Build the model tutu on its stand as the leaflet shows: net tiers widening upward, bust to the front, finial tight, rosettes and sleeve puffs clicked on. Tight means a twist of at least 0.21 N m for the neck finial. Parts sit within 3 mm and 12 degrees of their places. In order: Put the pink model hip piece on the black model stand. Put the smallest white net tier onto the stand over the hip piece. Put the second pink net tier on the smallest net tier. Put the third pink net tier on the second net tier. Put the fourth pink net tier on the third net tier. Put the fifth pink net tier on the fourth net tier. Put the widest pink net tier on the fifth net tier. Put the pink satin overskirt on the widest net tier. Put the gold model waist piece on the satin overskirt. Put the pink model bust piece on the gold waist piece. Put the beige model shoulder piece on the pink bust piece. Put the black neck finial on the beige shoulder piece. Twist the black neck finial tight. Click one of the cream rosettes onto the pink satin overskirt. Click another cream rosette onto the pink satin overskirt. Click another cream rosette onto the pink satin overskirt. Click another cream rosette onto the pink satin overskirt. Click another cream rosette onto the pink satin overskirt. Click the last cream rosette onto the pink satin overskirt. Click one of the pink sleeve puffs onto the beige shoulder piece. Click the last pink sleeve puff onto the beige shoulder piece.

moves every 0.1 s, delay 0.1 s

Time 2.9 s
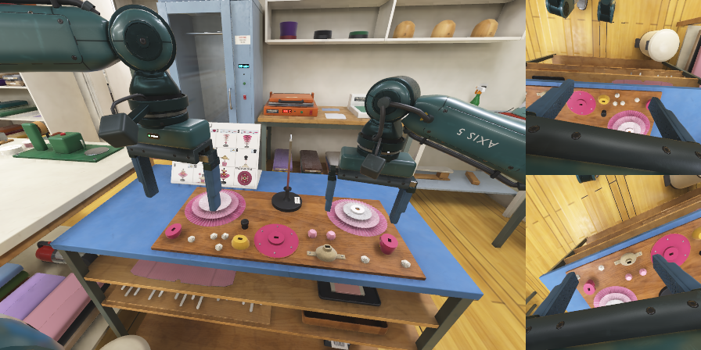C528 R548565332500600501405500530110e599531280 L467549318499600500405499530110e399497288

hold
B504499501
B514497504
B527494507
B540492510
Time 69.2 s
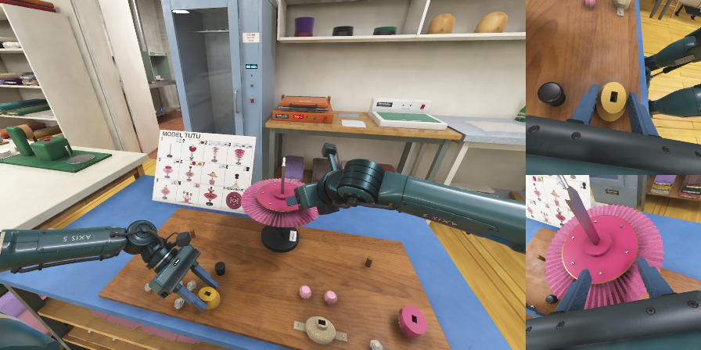C528 R526578361470566569592500540068e601543279 L471620322573564475468500405043e382552289

R518507487499481500500 L509464509500489500500
R518507487499481499500 L513469513500484500500
R518507487500481499500 L516472514500482499500
R517508486500481500500 L516474514500482499500
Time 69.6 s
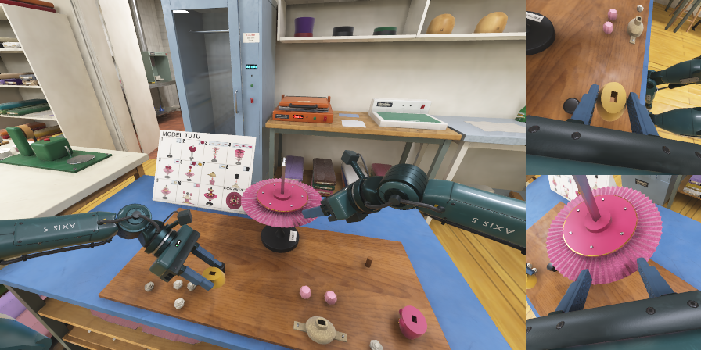C528 R535581355450567555574500567068e614544269 L476604327576564492489500401043e379547285

R517508486499481500500 L516475515500482500500
R518508486499481499500 L516475515500482500500
R518509485500481499500 L515475514500482499500
R517509484500480500500 L515475514500481500500
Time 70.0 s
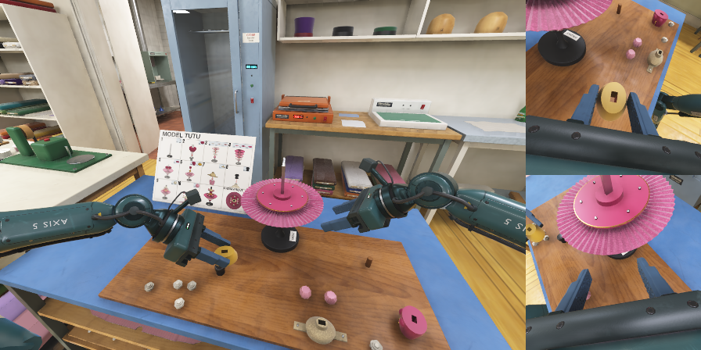C528 R543585348437567538552500586068e618550263 L483593333576564513517500401043e379546285

R517509485500480500500 L515476514500482500500
R518510485500481499500 L516475515500481500500
R518510485500481499500 L515475514499481500500
R518510485500481499500 L515476514499482499500
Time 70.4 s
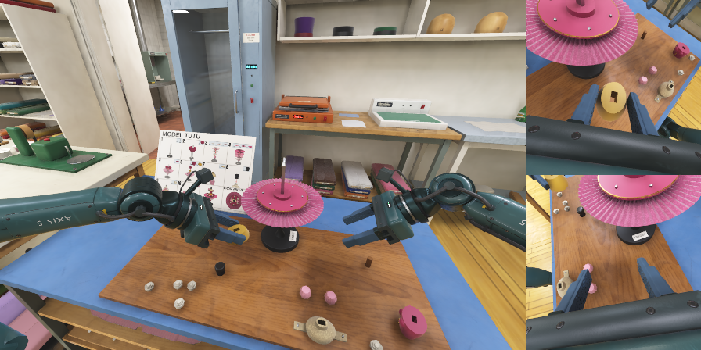C528 R551589342429568518525500597068e618555262 L490582339569565533544500410043e383545291

R518511484499481499500 L515476514500481499500
R518512484499481499500 L515475514500481500500e520493526
R518511483500481500500 L515474514500481499500e523491527
R518512483500481500500 L515475514500481499500
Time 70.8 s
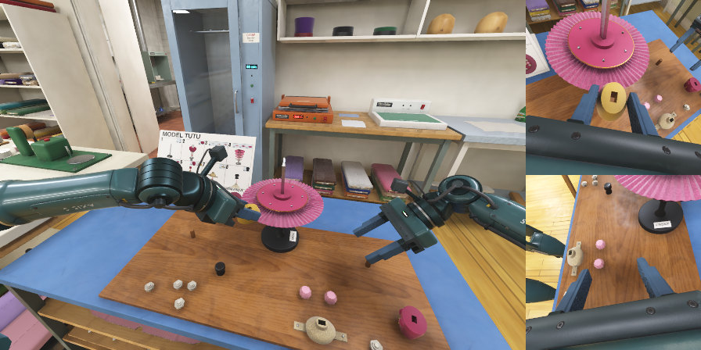C528 R560594335427568497496500600068e617557263 L496571346557564551567500426043e391542302

R518512483500481499500 L515476514500482500500
R518512483500481499500 L515476514499482500500
R518513483500481499500 L515475513499481500500
R519513483500481499500 L515476513500481500500
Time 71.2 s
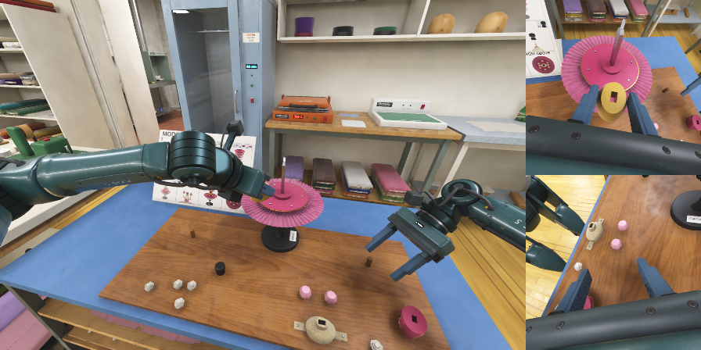C528 R568599327432569476467500594068e614558265 L503560352540565565585500448043e406538314

R519512483500481499500 L515476513500482500500
R518512483500482499500 L515476513500482500500
R518512484500482499500 L514476512500482500500e539478512
R519512484500481499500 L513477511500484500500
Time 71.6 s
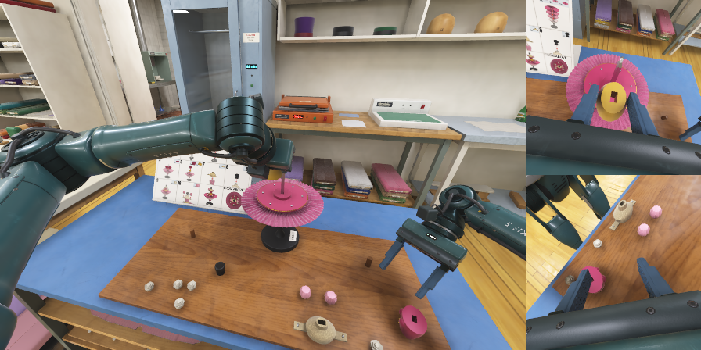C528 R575604321440570460445500583068e613559267 L508551357523564573595500470043e420532320

R519511484501481499500e497496504 L508486507500490500500
R517511485501482500500e499491502
R510506491500489500500
R503501497
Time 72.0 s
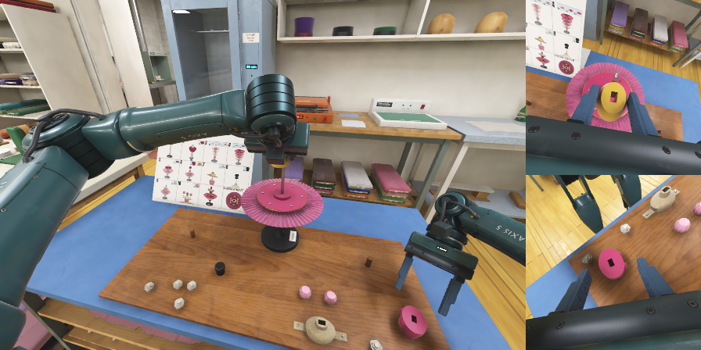C528 R583609314454571446424500565068e611557269 L511546360514564575598500483043e430527323

hold
hold
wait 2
R500501500
hold
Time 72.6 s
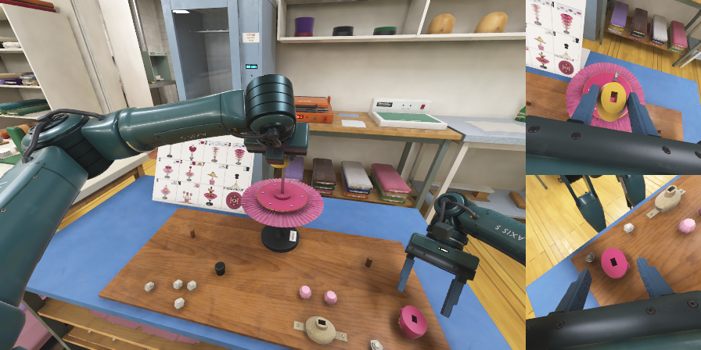C528 R583609314454571446424500565068e611557269 L511546360514564575598500482043e430527323

hold
R499500500
hold
hold
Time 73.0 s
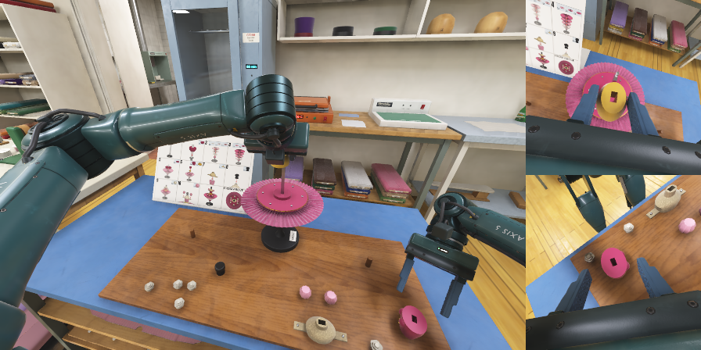C528 R583609314454571446424500565068e611557269 L511546360514564575598500482043e430527323

L504500514
L508501528
L510502532
L509501530
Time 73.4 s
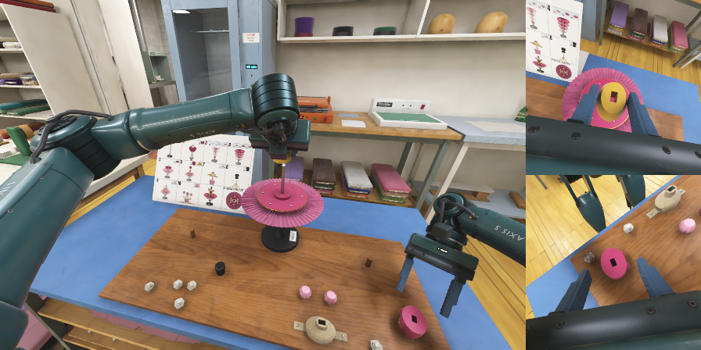C528 R583609314454571446424500565068e611557269 L513546368514565575598500482043e432527323

L505502520
L502504509
L501508502
L500511501
